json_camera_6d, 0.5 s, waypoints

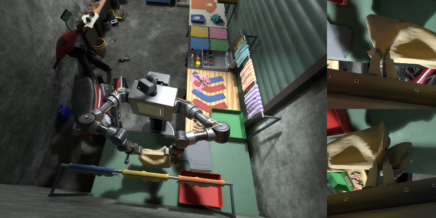R -167 327 1131, 35 47 81, -94 12 33, 8. L 38 338 1128, -22 46 86, -97 -15 -17, 7. Base. Camera 2278, 2 -48 -88
{"right": {"position": [-0.167, 0.327, 1.131], "rotation": [-0.059, 0.876, -0.479, -0.936, 0.119, 0.332], "gripper": 0.008}, "left": {"position": [0.038, 0.338, 1.128], "rotation": [-0.053, 0.876, -0.479, -0.973, -0.153, -0.173], "gripper": 0.007}, "base": [0.000, 0.000, 0.000]}

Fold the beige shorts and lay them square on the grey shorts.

{"right": {"position": [-0.207, 0.318, 1.135], "rotation": [-0.147, 0.866, -0.478, -0.926, 0.049, 0.374], "gripper": 0.004}, "left": {"position": [-0.005, 0.345, 1.123], "rotation": [-0.142, 0.869, -0.474, -0.965, -0.228, -0.130], "gripper": 0.008}, "base": [0.000, 0.000, 0.086]}
